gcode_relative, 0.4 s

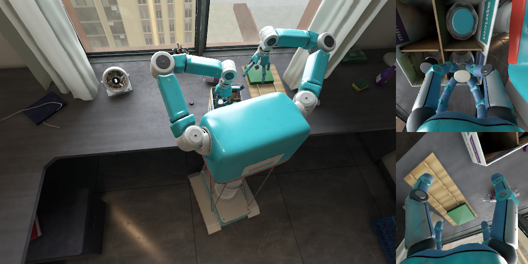R 342 -203 1077, 0 -1 -100, 100 0 0, 126, tips 0 -71 123, 71 0 123, 0 70 123, -71 0 123. L 266 27 1008, -2 4 -100, -89 -46 0, 26, tips 0 19 124, 18 0 123, 0 -21 123, -22 0 124. Base. Camera -351 424 1930, 46 -21 -87, -35 -94 4

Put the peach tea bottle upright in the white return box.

T2 G91 G1 X-0.1 Y0.3 Z43.9 A0.0 B0.0 C0.0 S10.9
T2 M100 (index) -1.0 0.0 -1.1
